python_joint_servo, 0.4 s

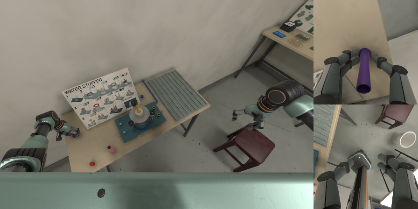R joints -9 65 119 64 -94 146, 378 -414 1092, 1 0 -100, -50 -87 0, 56, tips 0 -37 145, 12 36 146, -12 36 146. L joints 18 34 39 36 -65 -114, 414 567 824, 0 0 -100, -9 100 0, 30, tips 0 24 146, 12 -23 147, -12 -23 147. Torso joints 906. Base. Head 0 57. Camera 122 0 1654, 54 0 -84, 0 -100 0
right.servo_j([-0.152, 1.140, 2.080, 1.114, -1.634, 2.550])
right.gripper.move(0.056)
right.move_thumb(0.000, -0.037, 0.145)
right.move_index(0.012, 0.036, 0.146)
right.move_middle(-0.012, 0.036, 0.146)
left.servo_j([0.308, 0.600, 0.684, 0.635, -1.141, -1.982])
left.gripper.move(0.030)
left.move_thumb(0.000, 0.024, 0.146)
left.move_index(0.012, -0.023, 0.147)
left.move_middle(-0.012, -0.023, 0.147)
torso.move(0.906)
base.move(0.000, 0.000, 0.000)
head.move(0.001, 1.001)

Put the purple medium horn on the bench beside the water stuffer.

right.move_thumb(0.000, -0.038, 0.145)
right.move_middle(-0.012, 0.037, 0.146)
left.servo_j([0.307, 0.600, 0.685, 0.636, -1.141, -1.981])
left.gripper.move(0.015)
left.move_thumb(0.000, 0.016, 0.146)
left.move_index(0.012, -0.015, 0.147)
left.move_middle(-0.012, -0.015, 0.147)
